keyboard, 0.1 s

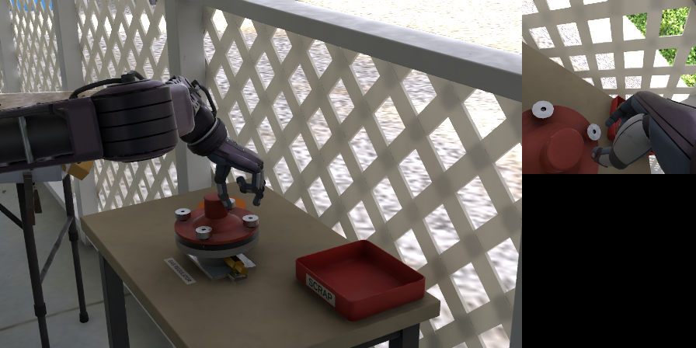R -44 495 1151, 0 100 0, 97 0 23, 21, tips 12 16 104, 13 62 106, 5 37 62, -8 34 56, -18 33 50. Base. Camera 613, -1 36 93, 100 3 0

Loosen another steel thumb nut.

> d2 f8 w2 e2
